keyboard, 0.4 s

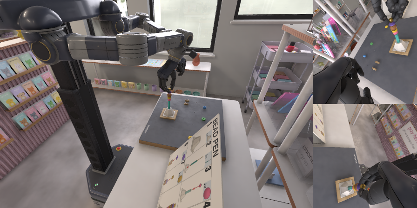R 50 386 678, 14 99 9, -86 17 -48, 9, tips 15 35 124, 23 60 125, 6 59 125, -9 40 64, -21 39 58. L 106 411 883, 0 100 0, -62 0 79, 18, tips 17 -24 106, 17 -70 108, 6 -43 74, -10 -40 66, -22 -39 60. Base. Camera 577, -2 58 82, 100 4 0

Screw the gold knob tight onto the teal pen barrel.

R> a1 e9 x9 ring 0 0 -2 little 0 1 -2
